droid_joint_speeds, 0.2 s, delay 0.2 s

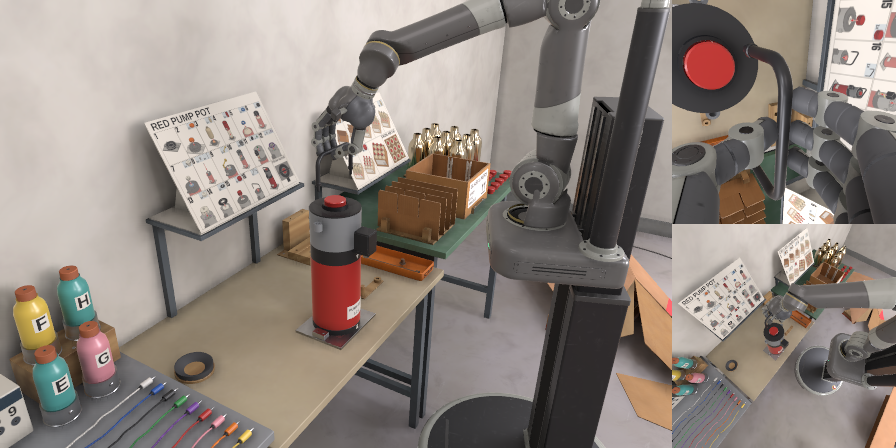R joints 20 -6 23 118 -28 48 22, 568 -23 504, 46 -19 -87, 80 -33 50, 6, tips 0 -16 175, 30 13 178, 0 13 177, -30 12 178. Torso joints 781. Base. Camera 287 1308 930, 18 -89 -42, -98 -20 -1

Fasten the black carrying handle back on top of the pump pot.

[-0.07, 0.10, 0.20, 0.23, -0.23, -0.25, 0.59, 1.00, 0.000, 0.000, 0.000, 0.000, 0.000, 0.000, 0.000, 0.000, 0.000, 0.000, 0.000, 0.000, 0.001, 0.000, 0.000, 0.00]
